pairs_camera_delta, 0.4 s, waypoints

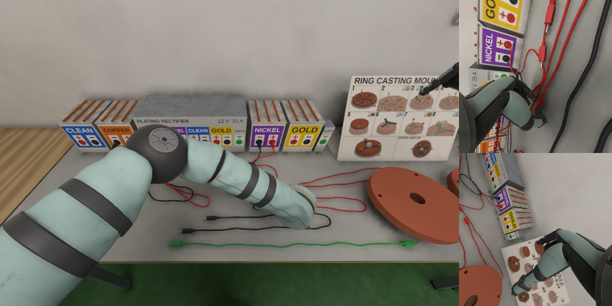R 408 -91 318, 28 59 76, -36 -67 65, 61, tips 13 -11 103, 13 89 104, 5 37 63. L 77 149 557, -47 58 67, -11 71 -69, 5, tips 14 -27 90, 15 -52 92, 5 -37 62. Base. Head 0 34. Camera 508, 0 -70 -72

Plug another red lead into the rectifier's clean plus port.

R: position x=+0 y=+1 z=-1 grip=-1 thumb thumb_x=+0 thumb_y=+0 thumb_z=+0 index index_x=+0 index_y=+0 index_z=+0 middle middle_x=+0 middle_y=+0 middle_z=+1 | L: position x=+0 y=+0 z=-1 rotation rx=+0.0 ry=-0.1 rz=+0.0 grip=-5 thumb thumb_x=+0 thumb_y=-1 thumb_z=+0 index index_x=+1 index_y=+7 index_z=-1 middle middle_x=+0 middle_y=+0 middle_z=+0 | base forward=+0 left=+0 turn_left=+0.0
